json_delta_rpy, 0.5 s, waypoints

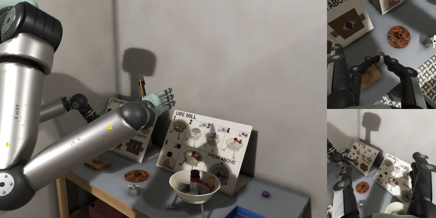R 433 -258 410, 76 64 -7, 64 -72 27, 126, tips 0 -75 145, 23 74 147, 0 74 147, -23 74 147. L 501 101 151, 43 -35 -83, -60 -80 3, 4, tips 0 12 145, 23 -88 141, 0 -10 147, -23 -90 139. Base. Camera -189 -916 621, 70 67 -25, 69 -72 0

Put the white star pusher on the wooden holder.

{"right": {"position": {"x": 0.1, "y": -3.3, "z": -0.8}, "rotation": {"roll": 0.1, "pitch": 0.0, "yaw": 0.0}}, "left": {"position": {"x": 0.1, "y": -2.6, "z": 0.3}, "rotation": {"roll": 0.8, "pitch": 0.5, "yaw": 0.0}, "grip": 0.00, "thumb": {"thumb_x": 0.0, "thumb_y": -4.6, "thumb_z": -1.6}, "index": {"index_x": 0.0, "index_y": -4.5, "index_z": -4.1}, "middle": {"middle_x": 0.0, "middle_y": 7.5, "middle_z": -2.8}, "ring": {"ring_x": 0.0, "ring_y": -3.8, "ring_z": -3.0}}, "base": {"forward": -3.3, "left": -94.5, "turn_left": 15.5}}
